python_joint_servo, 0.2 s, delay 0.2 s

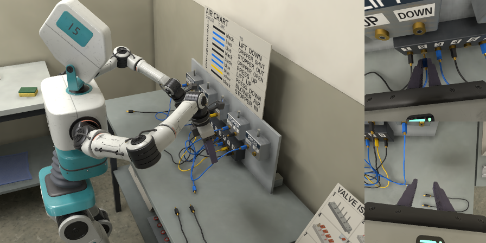R joints 136 64 -121 106 -80 84 47, 480 -349 1079, 27 -4 -96, -14 -99 0, 45. L joints 99 25 -112 85 -109 60 69, 640 125 924, 50 1 -86, 0 -100 -1, 13. Torso joints 365. Base. Camera -124 -1472 2010, 34 78 -52, 92 -39 1
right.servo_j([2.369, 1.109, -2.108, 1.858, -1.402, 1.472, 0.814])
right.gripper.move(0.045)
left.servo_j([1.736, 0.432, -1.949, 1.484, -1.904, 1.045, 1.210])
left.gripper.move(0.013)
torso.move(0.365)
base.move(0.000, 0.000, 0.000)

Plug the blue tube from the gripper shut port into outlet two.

right.servo_j([2.366, 1.106, -2.109, 1.853, -1.401, 1.470, 0.812])
left.servo_j([1.722, 0.412, -1.936, 1.409, -1.866, 1.032, 1.138])
left.gripper.move(0.000)
